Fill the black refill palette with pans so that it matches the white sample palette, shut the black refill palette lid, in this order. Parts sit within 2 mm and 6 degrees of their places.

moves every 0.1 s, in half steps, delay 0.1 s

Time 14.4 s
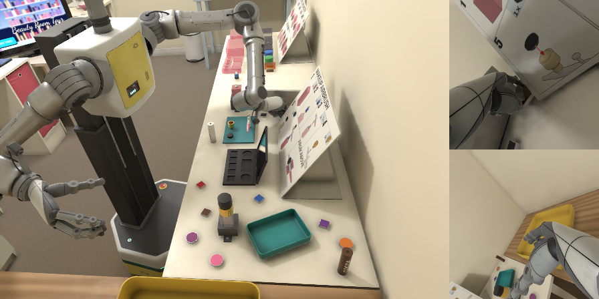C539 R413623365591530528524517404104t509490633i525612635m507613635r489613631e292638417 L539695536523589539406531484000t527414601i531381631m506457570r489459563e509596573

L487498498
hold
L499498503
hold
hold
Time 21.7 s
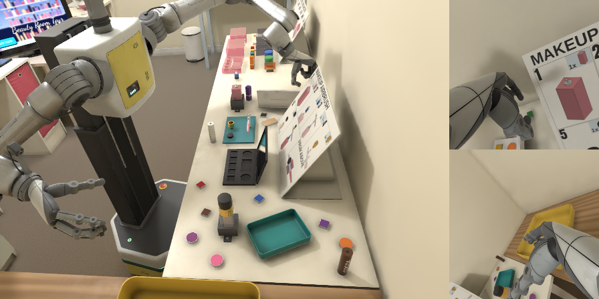C539 R413623365591530528524517404104t509490633i525612635m507613635r489613631e293638417 L566654529505598479400504495022t515475623i517421624m507453580r489457571e498574611

L561580513470508501500t499507501i500501500m500499500r500500501
L537584520472508500500t500502498i500501500m500500501
L520578523477506500500t500501497m500500501r500500501
L509564520481504499500t501497498
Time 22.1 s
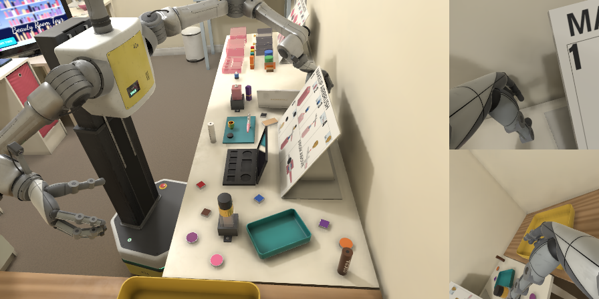C539 R413623365591530528524517404104t509490633i525612635m507613635r489613631e292638417 L578670531501592461400501500025t515480623i517424623m507453580r489457572e500589611

L505552516484502500500t501496499
L502546515486502499500t500493499i501507498m500500499r500500499
L501544513488502500500t501485497i503515495m500500497r500500497
L500538512t500499501i500499501m500500501r501500500
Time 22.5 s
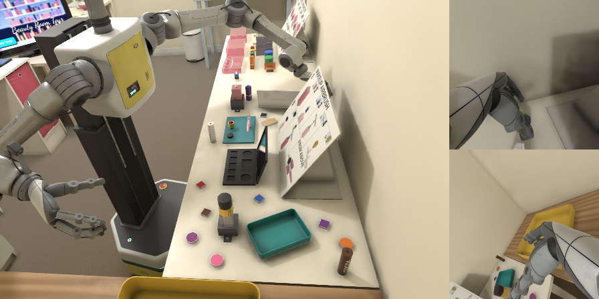C539 R413623365591530528524517404104t509490633i525612635m507613635r489613631e292638417 L579681533500588452400501502018t516474622i518427622m507453580r489457571e498600614

L499528510m500500501r500500501
L497514506i498491503
L498504504
hold
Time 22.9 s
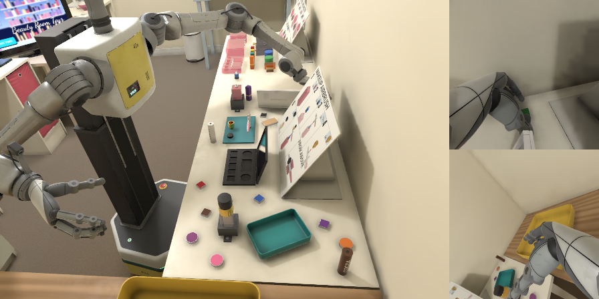C539 R413622365591530528524517404104t509490633i525612635m507613635r489613631e293638417 L579686535499587451400501503019t516474623i517425624m507453580r489457571e497606615

hold
hold
hold
L497498499
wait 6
L498504501
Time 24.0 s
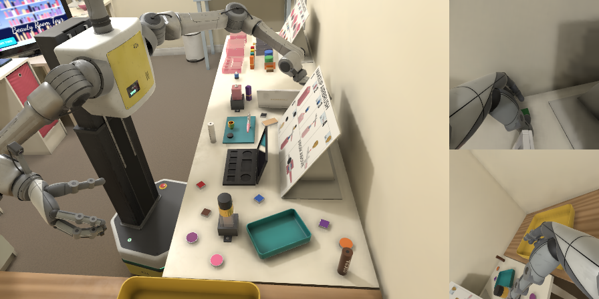C539 R413622365591530528524517404104t509490633i525612635m507613635r489613631e292638417 L579686535499587450400501502019t516474623i517425624m507453580r489457572e497606615

L498510501497500499500
L500518500
L498522501
L497516499
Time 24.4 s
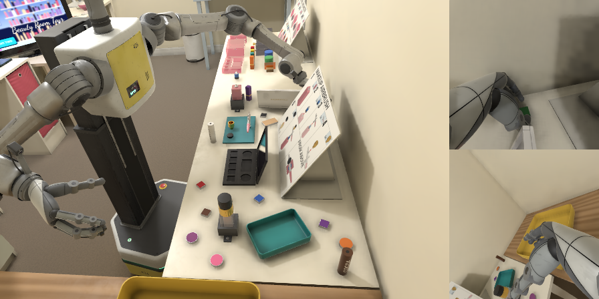C539 R413622365591530528524517404104t509490633i525612635m507613635r489613631e293638417 L579689535499586450400501503019t516474623i517425624m507453580r489457572e497609615

L498510501
hold
hold
hold
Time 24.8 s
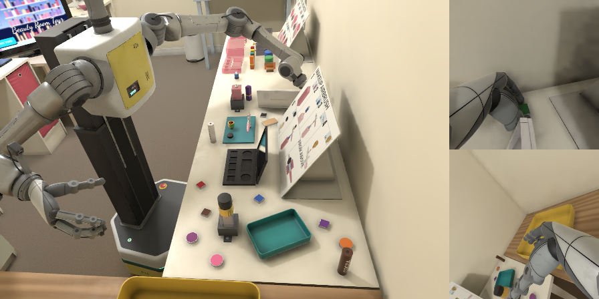C539 R413622365591530528524517404104t509490633i525612635m507613635r489613631e292638417 L579691535500586449400501502019t516474623i517425624m507453580r489457572e497611614

Lt501495499i501503500
Lt501494499i501505500
hold
Lt501495500i500505500
Lt501496500i500505500
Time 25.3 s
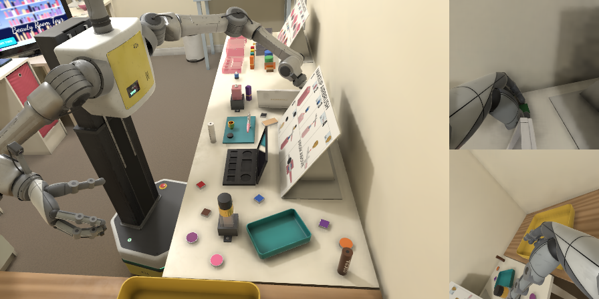C539 R413622365591530528524517404104t509490633i525612635m507613635r489613631e292638417 L579691535500586450400501502012t516469622i518429624m507453580r489457572e497611614

Lt500496500i500505500
Lt500499500i500501500
L498500501500502500500t500497499i500503498m500500498r500500498
L498498501t500497499m500500497r500500497
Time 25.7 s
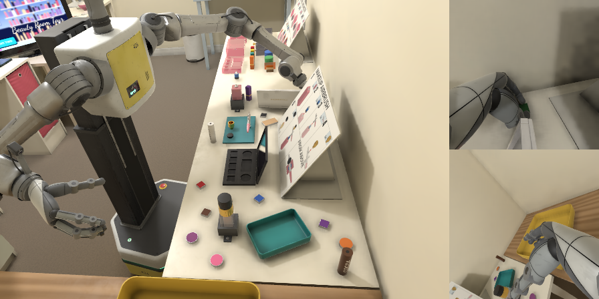C539 R413622365591530528524517404104t509490633i525612635m507613635r489613631e293638417 L579691535500586450400501503009t517467622i518431624m507453580r489457572e497611614

L498492501t501496499i501504499m500500496r500500497
L498484501m500500497r500500497
L498476501m500500497r500500497
L498472501r500499497
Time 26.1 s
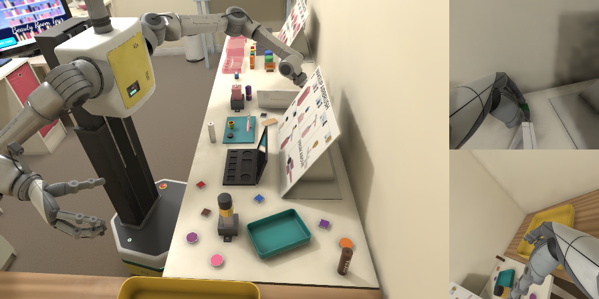C539 R413622365591530528524517404104t509490633i525612635m507613635r489613631e293638417 L579689535499586450400501503009t517467622i518432624m507453576r489456568e497611615

L498474501
L497482499
hold
hold
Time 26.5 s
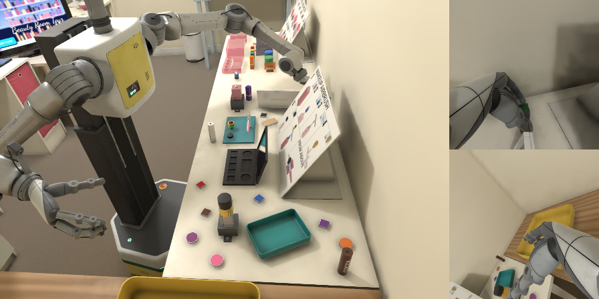C539 R413622365591530528524517404104t509490633i525612635m507613635r489613631e293638417 L579685534499586450400501503009t517467622i518432624m507453574r489456565e497607615

hold
L498486501
L498472501
L498460501
L497456499e503464501
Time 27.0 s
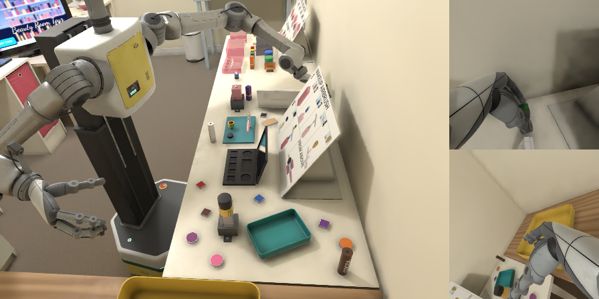C539 R413622365591530528524517404104t509490633i525612635m507613635r489613631e293638417 L579682535499586450400501503009t517467622i518432624m507453574r489456565e497606616

L496454498e501462502
L496450498e499470505
L490440499e495468512
L484428496
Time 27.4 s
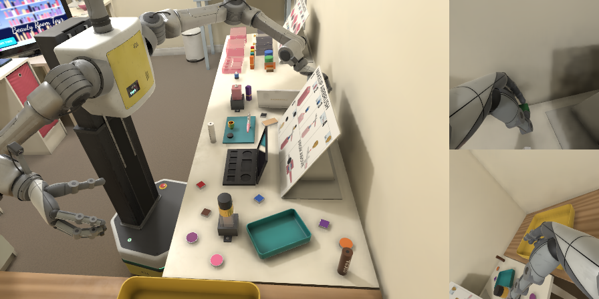C539 R413623365591530528524517404104t509490633i525612635m507613635r489613631e293638417 L579672534500586450400501503008t517467622i518432624m507453574r489456565e497598617

L469414495
L453408490
L434412490
L420426486
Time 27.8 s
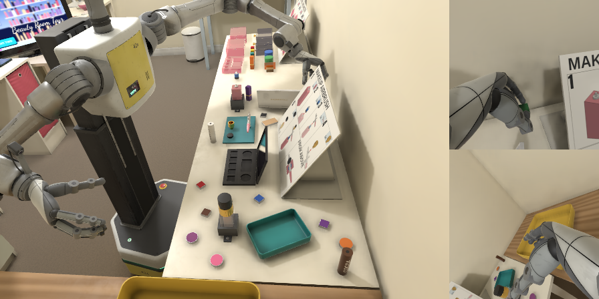C539 R413622365591530528524517404104t509490633i525612635m507613635r489613631e293638417 L572654532500586449400502503008t517467622i518432624m507453574r489456565e494587622

L409446479i500504498m500499499
L402462471500502500500i500505498r500500499
L402478458t501495499m500499498
L405492444r500499499
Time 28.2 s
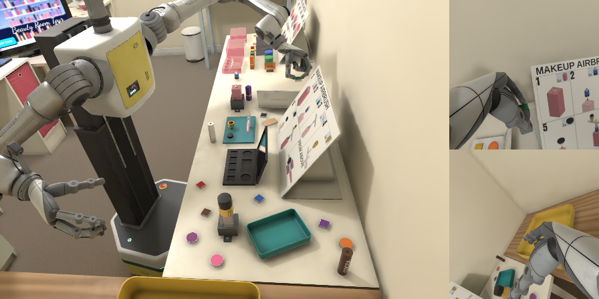C539 R413622365591530528524517404104t509490633i525612635m507613635r489613631e293638417 L553644527501586449400503503009t517467622i518432624m507452573r489455565e488576627

L410504432
L415510429e530502455
L417516425t501496499i501504498e537510444
L421520423e541516435
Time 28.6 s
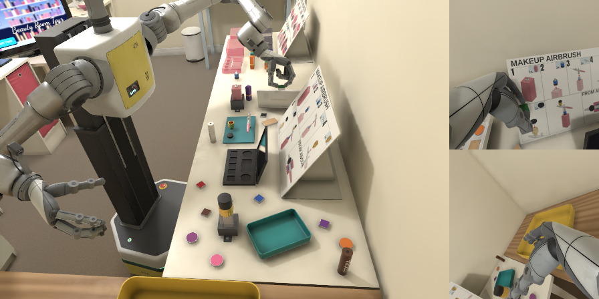C539 R413623365591530528524517404104t509490633i525612635m507613635r489613631e293638417 L534645513500586449400502503009t517467623i518432624m507452572r489455564e492576622

L424524421m500501501r500501501e543522427
L427524422e542528413
L429528421e540532410
L432530422e536536403
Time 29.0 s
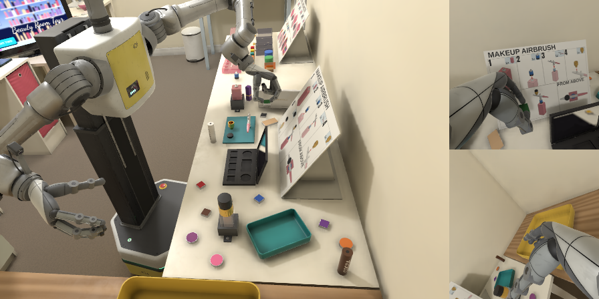C539 R413623365591530528524517404104t509490633i525612635m507613635r489613631e293638417 L519650496500586449400502503009t517467623i518432624m507453573r489455565e501580607

L432532422e531538399
L434534422e525542395
L435542424499500498500e517548391
L436546426
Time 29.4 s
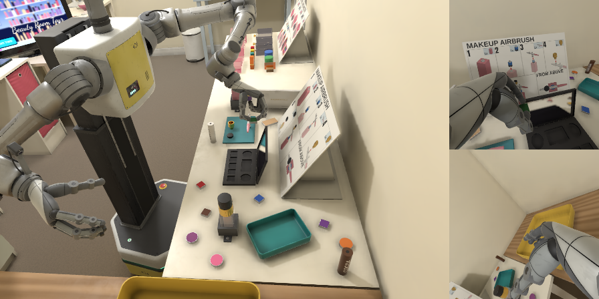C539 R413623365591530528524517404104t509490633i525612635m507613635r489613631e293638417 L505658478500586449400502504009t517467623i518432624m507453573r489456565e507588586

L437550428
L439554431
L446558439
L454558448
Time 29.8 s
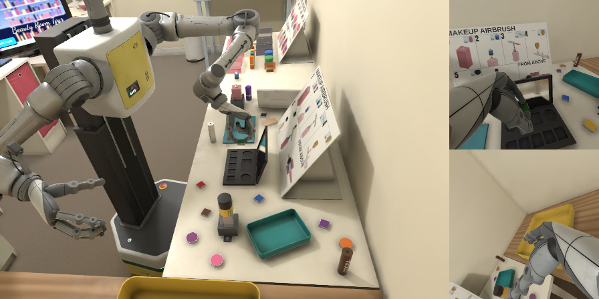C539 R413623365591530528524517404104t509490633i525612635m507613635r489613631e292638417 L492669463500586449400502504009t517467623i518432624m507453573r489456565e508600563

L466548464
L477536476
L485530486i500503499
L486530487
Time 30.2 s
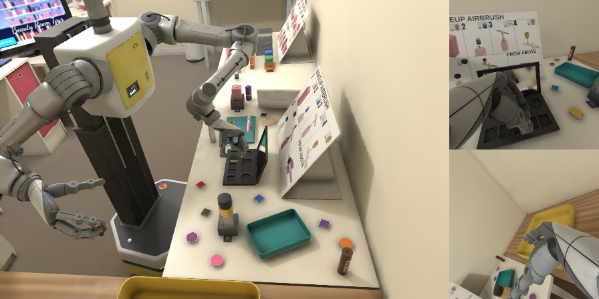C539 R413623365591530528524517404104t509490633i525612635m507613635r489613631e292638417 L486679455500586449400502504009t517467623i518432624m507453573r489456565e505610551

L489528488
L489530488
L491528492
L493522495
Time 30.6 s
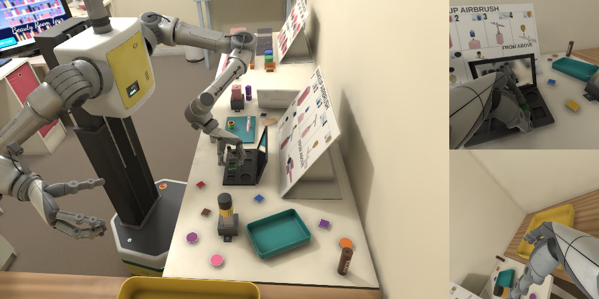C539 R413623365591530528524517404104t509490633i525612635m507613635r489613631e292638417 L484686452500586449400502504009t517467623i518431624m507453573r489456565e503615547

L496510498
L498502501
hold
hold
hold
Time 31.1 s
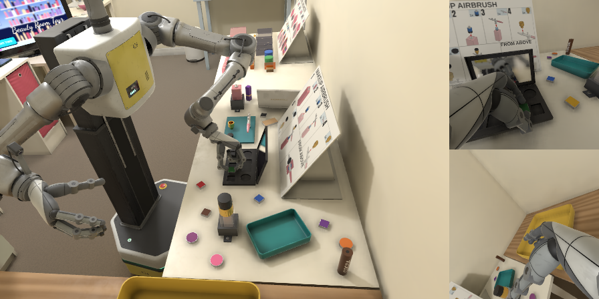C539 R413623365591530528524517404104t509490633i525612635m507613635r489613631e292638417 L483688451500586449400502504009t517467623i518431624m507453573r489456565e502617546

hold
hold
L499498503
hold
hold
L499498503
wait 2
L498500504498504497500
hold
L498502504499504498500
L497504502
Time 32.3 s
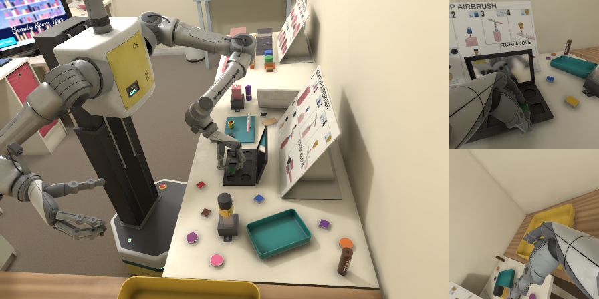C539 R413623365591530528524517404104t509490633i525612635m507613635r489613631e292638417 L483688451501586448400504505009t517467623i518431624m507453573r489456565e503617546

L498506501
L499504503
L499504503
L499504503
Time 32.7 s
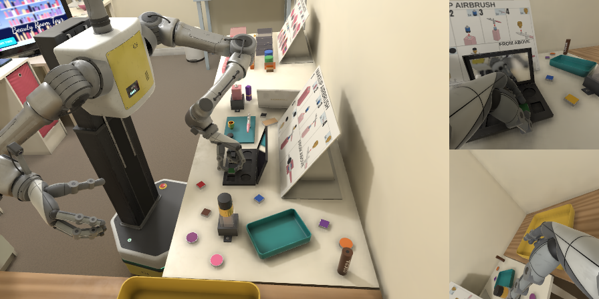C539 R413623365591530528524517404104t509490633i525612635m507613635r489613631e292638417 L483690451500586448400504506009t517467623i518431624m507453573r489456565e502618546

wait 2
L498498501
hold
L500498500
L500498500
L498500501
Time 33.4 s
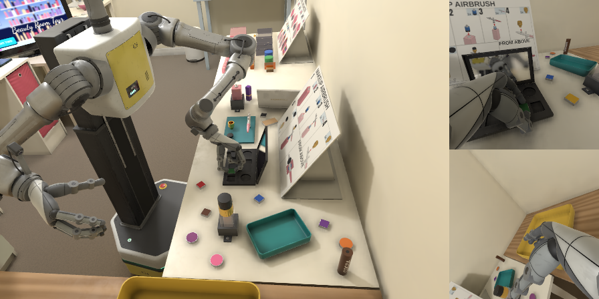C539 R413623365591530528524517404104t509490633i525612635m507613635r489613631e292638417 L483690451500586448400504506009t517467623i518431624m507453573r489456565e502618546

L498504501
hold
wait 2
L498500501
L498498501i501504499
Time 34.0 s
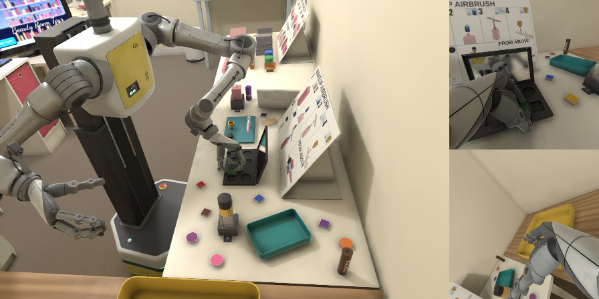C539 R413623365591530528524517404104t509490633i525612635m507613635r489613631e292638417 L483690451500586448400504506009t517467622i518431624m507453573r489456565e502619546

Lt501495499r500500499
Lm500499499
L498502501t500496499
L498504501m500499500
L498504501m500500501r500500501
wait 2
Lt500498500i500502500
Lt500500501i500500501r500500499
Lt500501500i500499500
hold
Lt500502500i500498500
Lt500503500i500498500
Lt499505501i499496500
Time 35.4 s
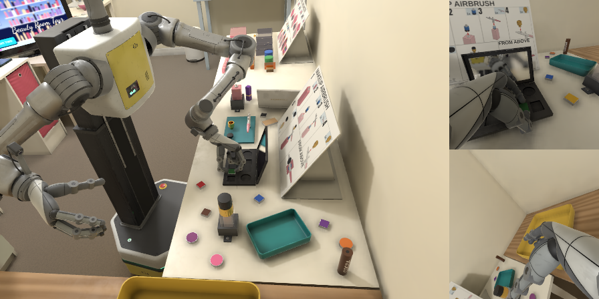C539 R413623365591530528524517404104t509490633i525612635m507613635r489613631e293638417 L483690451500586448400504506010t517466622i518430624m507452573r489456564e502619546

Lt499506501
Lt499506501
Lt499507501
L498498501
